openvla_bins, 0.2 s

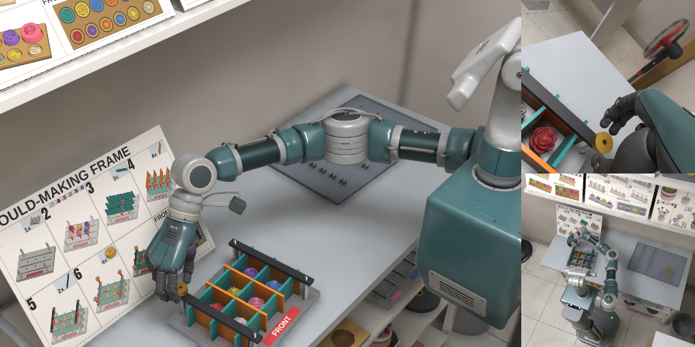R -153 215 1263, 1 79 62, -44 56 -70, 33, tips 15 24 124, 24 72 125, 6 71 125, -10 40 66, -22 39 60. Base. Camera 1034, -1 -79 -61

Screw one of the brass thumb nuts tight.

128 128 128 128 128 128 70 128 126 129 128 129 129 128 128 129 128 128 129 129 128 128 128 128 128
